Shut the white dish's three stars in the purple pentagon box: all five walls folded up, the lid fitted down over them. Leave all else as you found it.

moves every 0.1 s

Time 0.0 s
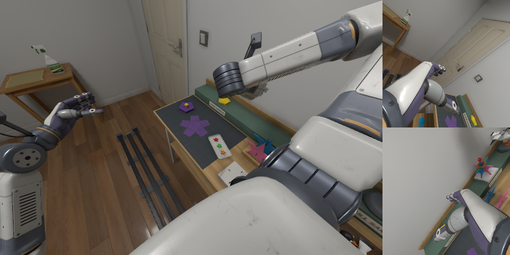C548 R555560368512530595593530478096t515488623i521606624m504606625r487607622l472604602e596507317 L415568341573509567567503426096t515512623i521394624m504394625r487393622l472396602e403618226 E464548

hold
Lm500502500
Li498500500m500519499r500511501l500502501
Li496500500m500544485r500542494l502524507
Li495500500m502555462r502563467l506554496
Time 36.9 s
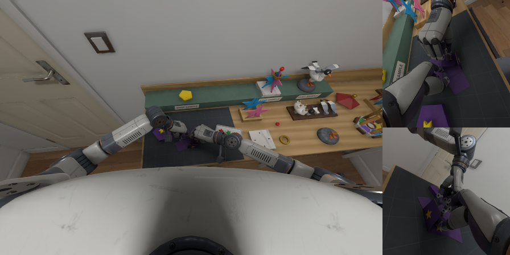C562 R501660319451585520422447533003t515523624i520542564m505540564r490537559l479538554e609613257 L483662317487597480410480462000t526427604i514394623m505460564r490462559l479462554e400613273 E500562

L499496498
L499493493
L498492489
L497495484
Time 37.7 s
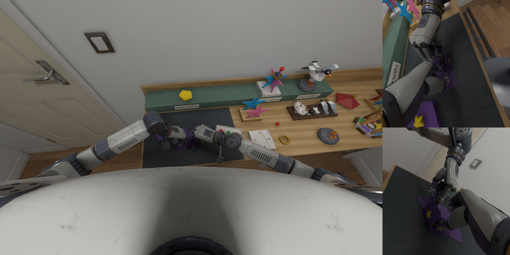C562 R501660319451585520422447533003t515523624i520542564m505540564r490537559l479538554e609613257 L481661308485597479410478463000t526427604i515394624m505460564r490462559l479462554e396613269 E500562

R503491500 L500507499
R507487499 L500505500
R511486498 L500505500
R516488498
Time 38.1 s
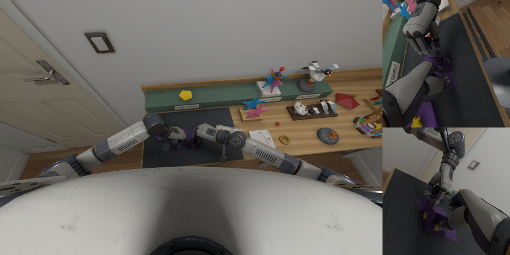C562 R504654318451585520422447533005t515521625i520542564m505540564r490537559l479538554e612610256 L481662308487597479410480463000t526427604i515395624m505460564r490462559l479462554e396613268 E500562

R518491498
R521494500500499500500
R521496501500496499500
R516498507500490498500
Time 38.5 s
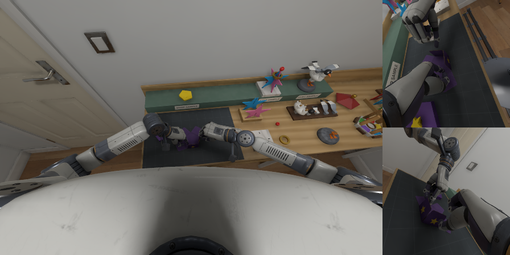C562 R512652318451585519420448530004t515522625i520542564m505540564r490537559l479538554e618604256 L481662308487597480409480463000t526427604i515396624m505460564r490462559l479462554e396613268 E500562

R509500513500484498500
R504501518500481498500
R503501519500480498500e487504528
R503501518500480498500
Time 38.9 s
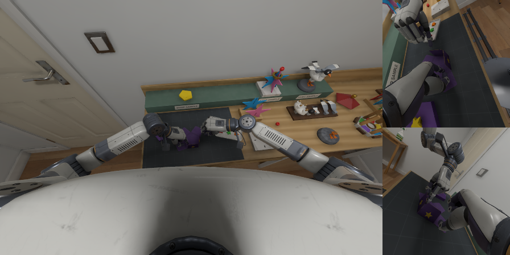C562 R514652324451587506414450508005t515521625i520542564m505540564r490537559l479538554e615605263 L481662308487597480409480463000t526427604i515395624m505460564r490462559l479462554e396613268 E500562

R502501517500481497500
R498503518500481497500
R494506519500480497500
R491508519500480497500
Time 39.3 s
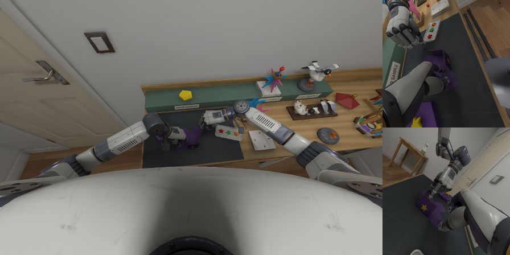C562 R513654331454588493413453484005t515521625i520542564m505540564r490537559l479538554e606606277 L481662308487597480409480463000t526427604i515395624m505460564r490462559l479462554e396613268 E500562

R490508519500481497500
R489508518500481497500
R489508517500482497500
R491507514500485497500
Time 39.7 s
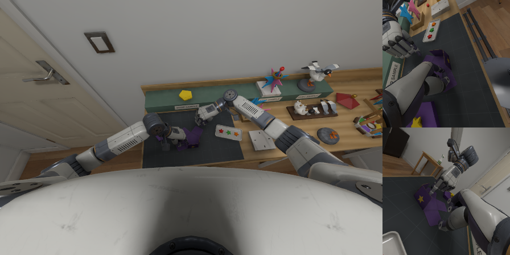C562 R509657337460590482419456462004t515521625i520542564m505540564r490537559l479538554e591606292 L481662308487597480409480463000t526427604i515395624m505460564r490462559l479462554e396613268 E500562

R495505510500490498500
R498502506500495499500
hold
hold
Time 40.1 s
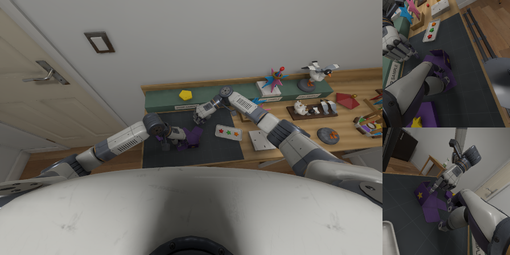C562 R508658339463590479421457456005t515521625i520542564m505540564r490537559l479538554e585605297 L481662308487597480409480463000t526427604i515395624m505460564r490462559l479462554e396613268 E500562

hold
R499508497500501499500
R498513494500502499500
R498513495
R499508498
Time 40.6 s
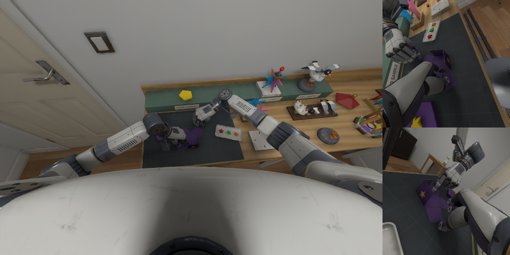C562 R508661337463591480420458458004t515522625i520542564m505540564r490537559l479538554e585606295 L481662308487597480409480463000t526427604i515395624m505460564r490462559l479462554e396613268 E500562

R499504498
R498504496
R497503494
R496503492e505500497
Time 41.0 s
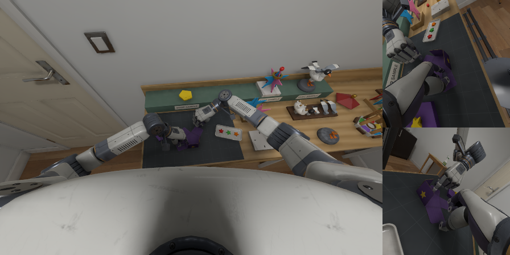C562 R507661336463591481419458458004t513522624i520542564m505540564r490537559l479538554e585607295 L481662308487597480409480463000t526427604i515395624m505460564r490462559l479462554e396613268 E500562

R496500493e505499498
R497496496
R498492497
R498489497499501502500
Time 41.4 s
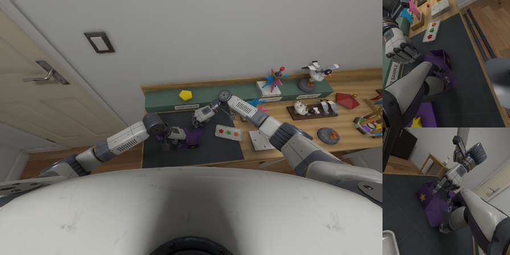C563 R506660335463591481419459457009t511517625i520542564m505540564r490537559l479538554e587606294 L481662308487597480409480463000t526427604i516396624m505460564r490462559l479462554e396613268 E500562

R498487495498501503500
R497485493497500504500
R495484490497500505500
R493485487497500505500
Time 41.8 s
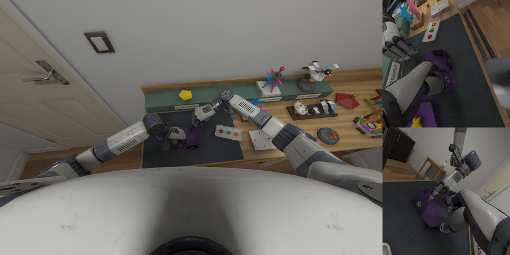C562 R505654332459589479421454459009t512517625i520542564m505540564r490537559l479538554e589606293 L481662308487597479409480463000t526427604i516395624m505460564r490462559l479462554e396613268 E500562

R491487483497500505500
R490491480497500504500
R489499479498500503500
R490507480498500502500
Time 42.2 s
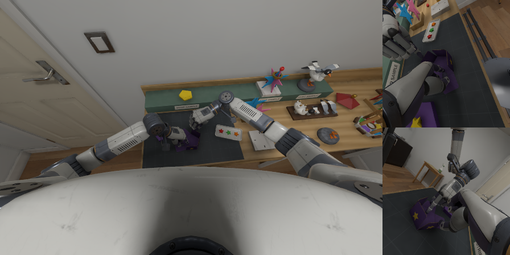C562 R501649325455586476424449460004t514522624i520542564m505540564r490537559l479538554e592608289 L481662308487597479409480463000t526427604i516394623m505460564r490462559l479462554e396613268 E500562

R491513484
R494514489
R496515494
R498515497
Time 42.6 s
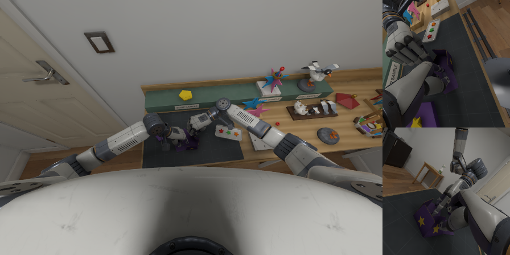C562 R499655320454585475424448461005t515521625i520542564m505540564r490537559l479538554e591611286 L481662308487597479409480463000t526427604i516393623m505460564r490462559l479462554e396613268 E500562

R499513499e497501500
R500511500
R500508501
R500507501
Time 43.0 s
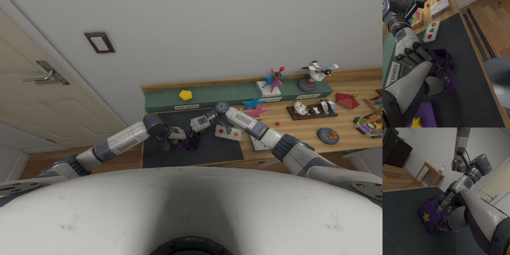C562 R498659319454585475424447461004t515522624i520542564m505540564r490537559l479538554e589612286 L481662308487597479409480463000t526427604i516393623m505460564r490462559l479462554e396613268 E500562

hold
hold
hold
hold
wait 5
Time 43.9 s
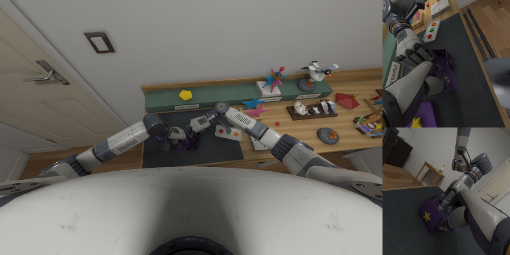C562 R498660319454585476424448461003t515523624i520542564m505540564r490537559l479538554e589612286 L481662308487597479409480463000t526427604i516393623m505460564r490462559l479462554e396613268 E500562

L499496500t491539519i499512502m501497510r500498507l500499505
L499488500t489552521
L498480500500500498500i500513501l500499504
L498478500501499493500t495522504i500512500
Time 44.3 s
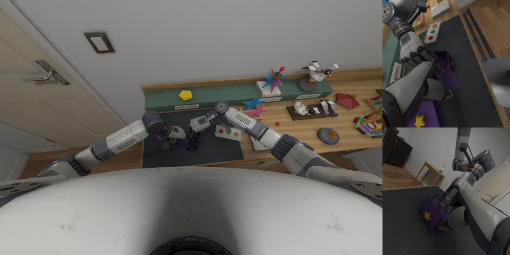C563 R498660319454585475424448461002t515524624i520542564m505540564r490537559l479538554e589612286 L481658308487597479409480463025t517472624i515406625m506457574r490460566l479461559e395612268 E500562

L497486500502499488500t498510500i500512500m500499501
L497495500503499486500t499506500i500512500
L497501500503499485500t499500500i500512500
R501501500 L497501500503499484500t500498500i500505500
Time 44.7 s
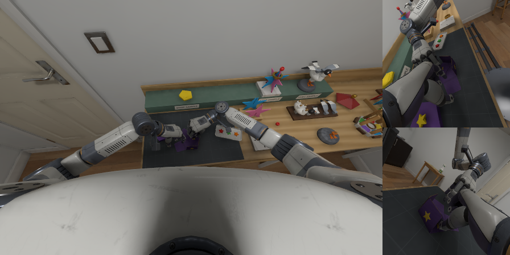C562 R498660319454585475424448461003t515523624i520542564m505540564r490537559l479538554e589612286 L481654308505598483408498461028t515482625i515422625m506456575r490460566l479461559e388609262 E500562

R501496501 L497501500503499484500i500505500
R502491503 L497501500503499484500t501496499i501505499m500500499
R504487507 L497501500503499484500t501486497i502516497m500500497r500499498l500499498
R506486511 L496502500503499484500t500496499i500505499m500500499r499500500l501500500
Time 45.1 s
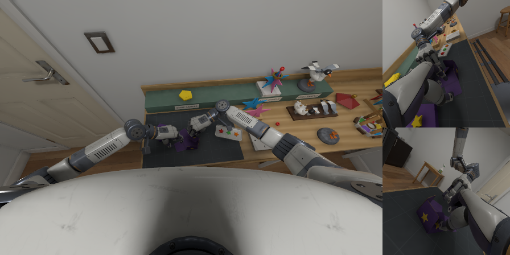C563 R499657320454585475424448461004t515522625i520542564m505540564r490537559l479538554e590611286 L480654308527595487410520460016t515475624i516431624m506456573r490460566l479461559e383606254 E500562

R507488514 L497502500503499485500t499504501i499497501m500500501l500500501
R508490517 L497502500503499487500r500500501
R510490519 L498501499502499490500t500505501
R511488520 L499501500502499493500
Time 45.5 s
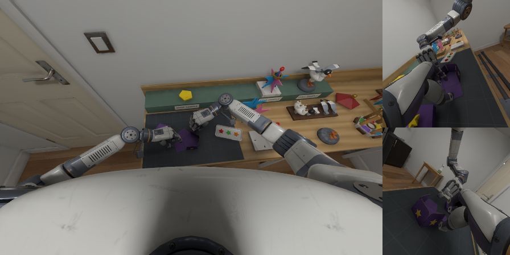C563 R503652327454585475424447461005t515521625i520542564m505540564r490537559l479538554e590608290 L480655308544589491416538460021t515478624i515428625m506456574r490460566l478461560e381606249 E500562

R509483516 L500501500501500496500
R505481510
R502486505
hold
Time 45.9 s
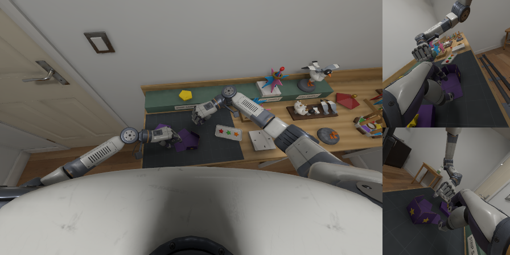C563 R505646332454585476424448461004t515521625i520542564m505540564r490537559l479538554e591605292 L480655308548588492418541460021t515478624i515428625m506456574r490460566l478461560e382606247 E500562

hold
hold
Li505504500m499504493r500502493l501501495
Li505512499m499502491
Li504518495m499502492r500502494
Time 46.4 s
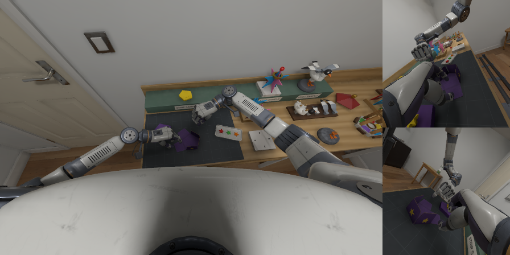C563 R505646332454585475424448461005t515521625i520542564m505540564r490537559l479538554e591605292 L480655308548588492418541460018t515478624i519433625m506459568r490461561l479462556e382606247 E500562

Li502518494m500501496
Li500517493m500501498
Li499516491
Li499515490
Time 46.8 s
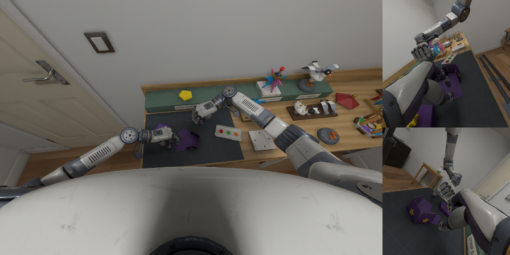C563 R505646332454585475424448461005t515521625i520542564m505540564r490537559l479538554e591605292 L480655308548588492418541460006t515479624i521456616m506460564r490462559l479462555e382606247 E500562

Li499510492
Li499506493
Li499503494
Li500502495
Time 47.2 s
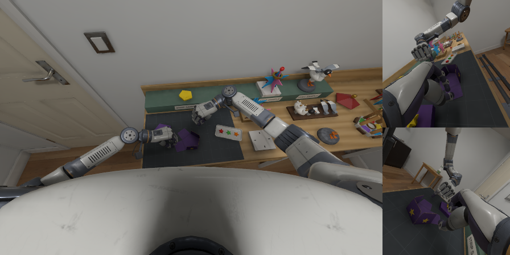C563 R505646332454585475424448461004t515521625i520542564m505540564r490537559l479538554e591605292 L480655308547588492418541460000t515479624i519467606m506460564r490462559l479462555e382606247 E500562

Li500502495
Li500502494
Rt504502500i500499505m500500501 Li500502494
Rt525512499i501502527m500497514r500499505l501499501 Li500501495
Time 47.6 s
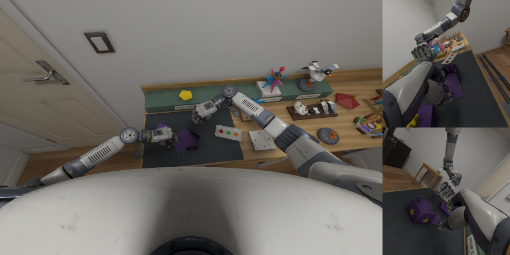C563 R505646332454585475424448461004t516522625i520541565m505540564r490537559l479538554e591605292 L480655308547588492418541460000t515479624i519470598m506460564r490462559l479462555e382606247 E500562

Rt547531488i503537553m500520551r499504536l501498516 Li500501495
Rt548551471i506590536m499575558r496545561l494517543 Li500501495
Rt524562458i505594506m499608524r493595541l484559544 Li500500495
Rt495553461i503563480m499586491r494597504l480583514 Li500500495
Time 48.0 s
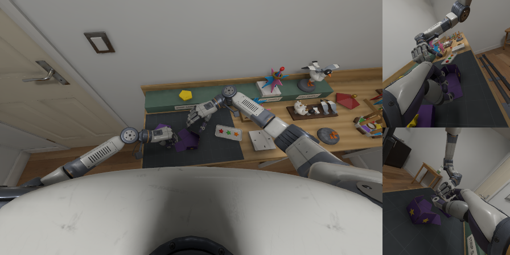C563 R505646332454585475424448461027t573572598i526620615m504607627r487581622l473555599e591605292 L480655308547588492418541460000t515479624i519471592m506460564r490462559l479462555e382606247 E500562

Rt483532476r496557482l485563490 Li500500495
Rt487513492i501504496m500508494l494526486 Li500500495
Rt497498505i502495505m500476514r500493505 Li500499495
Rt494488513i502482514m501421510r503447516l503478512 Li500499495
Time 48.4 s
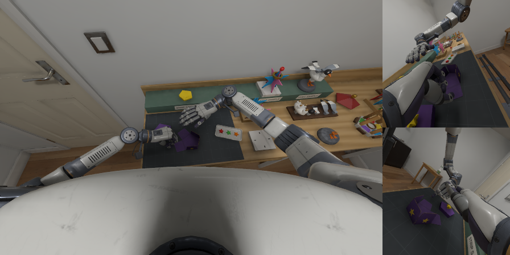C563 R505646332454585475424448461023t557602577i527640601m504640614r483635606l458617590e591605292 L480655308547588492418541460000t515479624i519470585m505460564r490462559l479462555e382606247 E500562

Rt486482516i502479516m501399470r506407489l514436506 Li500499495
Rt478480515i501477514m501427443r507416449l519424473 Li500499495
Rt483488506i500485508m500474451r503457443l513448455 Li500498495
Rt489493503i500491504r501492468 Li500498496
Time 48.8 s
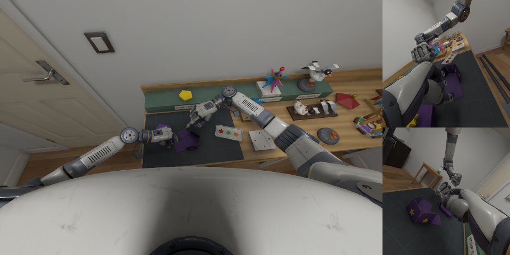C563 R505646332454585475424448461000t536581595i529613620m505539573r490536571l476537572e591605292 L480655308547588492418541460000t515479624i519469578m505460564r490462559l479462555e382606247 E500562

Rt497498499m500500493l503500483 Li500498496
Rt500498500m500501495r500501494l501501493 Li501498496
Rt509489510 Li501498496
Rt500473522 Li501497496
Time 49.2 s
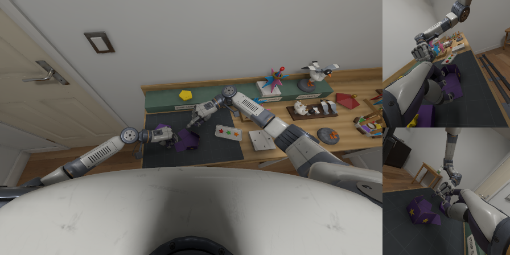C563 R505646332454585475424448461000t535577597i529610621m505540565r490537559l478537555e591605292 L480655308547588492418541460001t515479624i520466573m505460564r490462559l479462555e382606247 E500562

Rt489471522 Li500497496
Rt485472516 Li500497496
Rt483474509 Li500497496
Rt489476505 Li500497496
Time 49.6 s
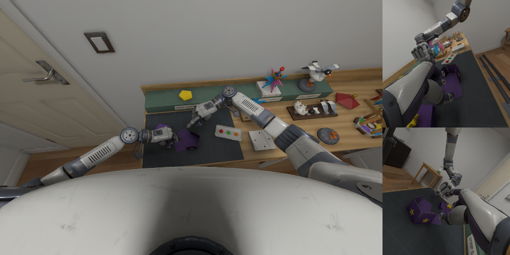C563 R505646332454585475424448461019t523541621i529610621m505540564r490537559l478537554e591605292 L480655308547588492418541460003t515479624i520462567m505460564r490462559l479462555e382606247 E500562

Rt492479503 Li501497497
Li501497498
hold
Rt500497500 Li500499499
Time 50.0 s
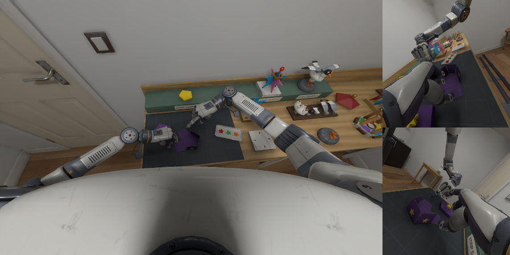C563 R505646332454585475424448461039t515521624i529610621m505540564r490537558l478537554e591605292 L480655308547588492418541460005t515479624i521458564m505460564r490462559l479462555e382606247 E500562

hold
Rt500499500
hold
R500500499
R501499497501503498500
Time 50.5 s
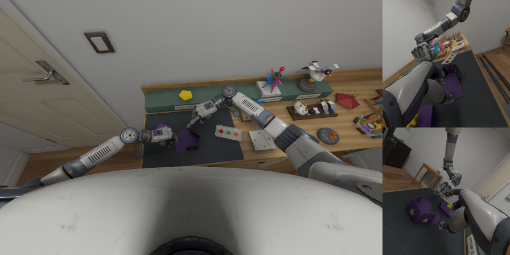C563 R505646332454585475424447461041t515520624i529610621m505540564r490537558l478537554e591605292 L480655308547588492418541460005t515479624i521458563m505460564r490462559l479462555e382606247 E500562

R503499495503506495500e517495493 L500501500
R505499491504510491500
R505498489505512489500 L500501499
R505498487505513488500 L500501499500501500500
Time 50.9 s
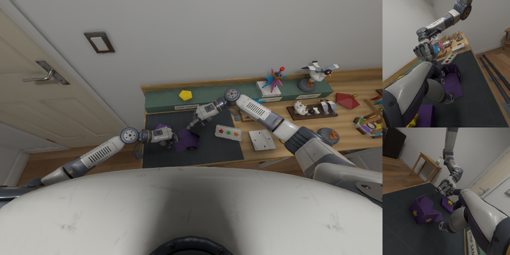C563 R507646329461591485415458468041t515520624i529610621m505540564r490537558l478537554e599603288 L480655308548588492418541460005t515479624i521458563m505460564r490462559l479462555e382606247 E500562

R505498487506514488500
R506499487505514488500 L499502500
R506498487505514488500 L499502500500501500500
R505498487505514488500 L500502500
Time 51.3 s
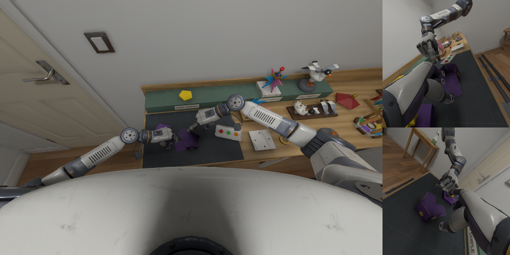C563 R510645324476597498404476484041t515520624i529610621m505540564r490537558l478537554e609599284 L480656308547588491417541462005t515479624i521458563m505460564r490462559l479462555e382607247 E500562

R504498487506514488500 L500501500
R505499488506514488500 L500502500500501500500
R505499488505514488500 L499502500
R505499488505514488500 L499502500
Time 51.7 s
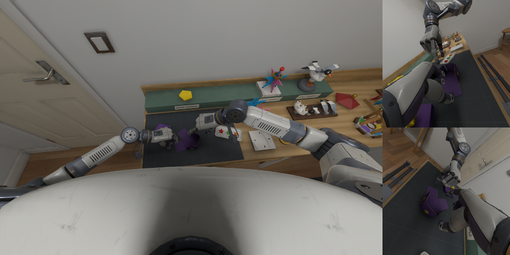C563 R512645319493599509400493502041t515520624i529610621m505540564r490537558l478537554e613596281 L480656308547588491417541463005t515479624i521458563m505460564r490462559l479462555e382607248 E500562

R504499488506514488500 L500502499
R504500488506514487500 L500502499500501500500
R504499489506515487500
R505499489505515487500 L500501500
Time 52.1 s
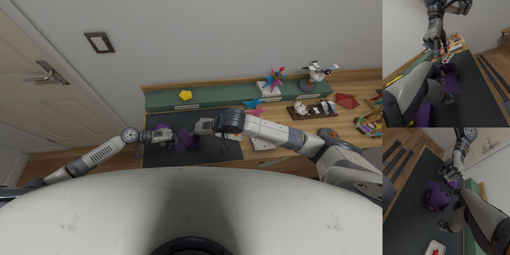C562 R515644315513598517403510522041t515520624i529610621m505540564r490537558l478537554e610600280 L479657308547588490417541463005t515479624i521458563m505460564r490462559l479462555e383607248 E500562

R505500489505514488500 L500501500500501500500
R505500489506514488500 L500502500
R505503489506513488500
R505517491504510491500
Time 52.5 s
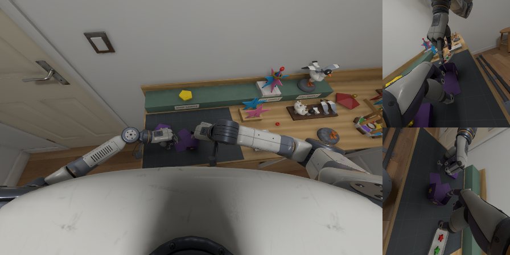C563 R518644310532593520412522541041t515520624i529610621m505540564r490537558l478537554e604606280 L479658308547588490416541464005t515479624i521458563m505460564r490462559l479462555e383608248 E500562

R506532494502506494500 L499501500
R506534496501503497500e502506489
R505527498 L500501500
R503515500
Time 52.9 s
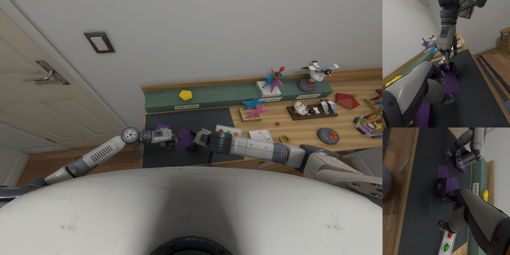C563 R520656309539590519416526547041t515520624i529610621m505540564r490537558l478537554e603609276 L479658308547588490416541464005t515479624i521458563m505460564r490462559l479462555e383608248 E500562

hold
L500500500500501500500
hold
hold
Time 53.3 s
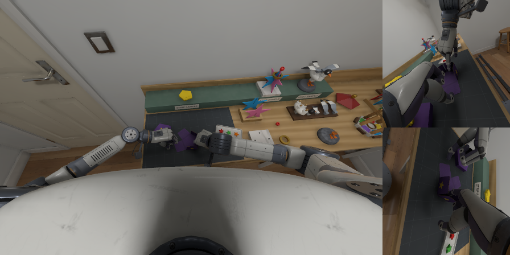C563 R521657309539590519416526547041t515520624i529610621m505540564r490537558l478537554e604609275 L479658308547588490416541465005t515479624i521458563m505460564r490462559l479462555e383608248 E500562

hold
R500503500
R499507499
R499509499
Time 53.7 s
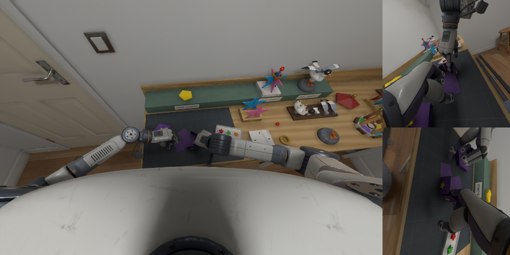C563 R520659308539590519416526547041t515520624i529610621m505540564r490537558l478537554e604609275 L479658308547588490416541465005t515478624i521458563m505460564r490462559l479462555e383608248 E500562

R500507500
R500506500
R501507500
hold
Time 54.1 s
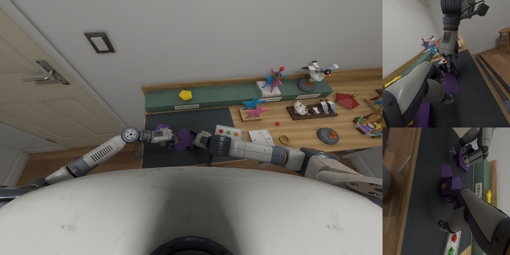C562 R520660309537591520415524547040t515520624i527609621m505540564r490537558l478537554e604610274 L479658308547588490416541465005t515479624i521458563m505460564r490462559l479462555e383608248 E500562

R502507501499501498500
hold
R502506500
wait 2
L503506503
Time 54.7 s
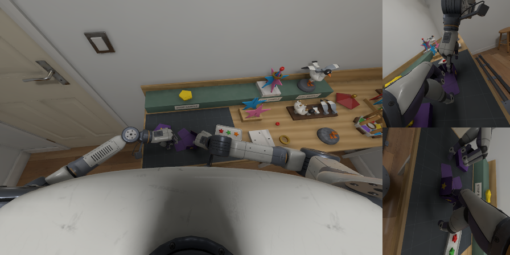C562 R520660309536591520415523547040t515520624i527610621m505540564r490537558l478537554e604610274 L479658308547588490416541465005t515479624i521458563m505460564r490462559l479462555e383608248 E500562

L505512505
L505512504
L502508503
L502503502
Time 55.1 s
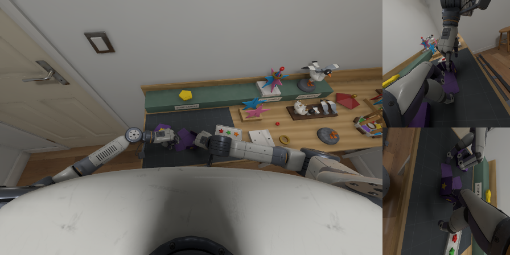C562 R520660309536591520415523547041t515520624i527610621m505540564r490537558l478537554e604610274 L481662309547588490416541465004t515478624i521458563m505460564r490462559l479462555e386610249 E500562

L503502502
L506502503
L508501504
L507498503
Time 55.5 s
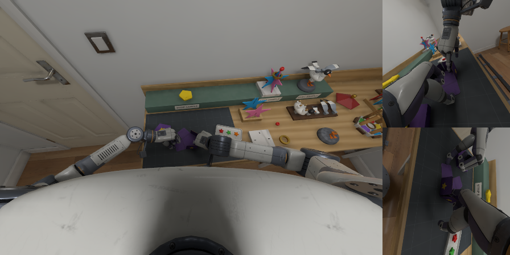C562 R520660309537591520415523548041t515520624i526610621m505540564r490537558l478537554e604610274 L483661310547588490416541465008t516482624i521458563m505460564r490462559l479462555e387611250 E500562

L505495502
L504491501501499499500
L504488501503499499500
L505486500506499498500
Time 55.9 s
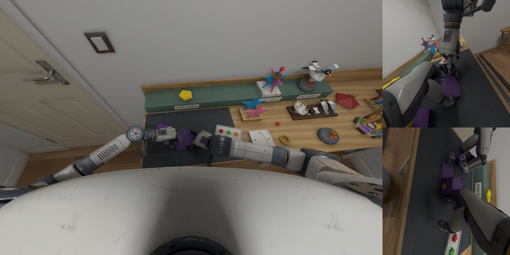C562 R520660309536591520415523548040t515520624i526609621m505540564r490537558l478537554e604610274 L484658310547588491416541465011t514485625i521458563m505460564r490462559l479462555e386610250 E500562

L507485501509499498500
L511484502511499498500
L515483503512499498500
L520486505512500497500
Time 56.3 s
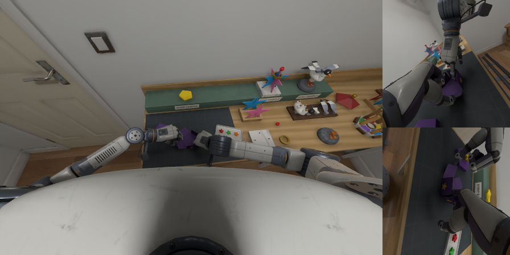C562 R520660309537591520415523548040t515520624i525609622m505540564r490537558l478537554e604610274 L487652311548588504417547470012t514486625i521458563m505460564r490462559l479462555e385610249 E500562

L523491507510500497500
L523499508508500498500
L522507508505500499500
L517512507503500499500
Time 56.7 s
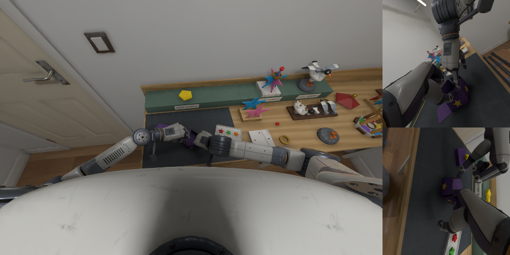C562 R520660309536591520415523548040t515520624i525609621m505540564r490537558l478537554e604610274 L496651314550585514418552476004t515478624i521458563m505460564r490462559l479462555e391615250 E500562

L512513506
L507515503
L504515502
L501513501
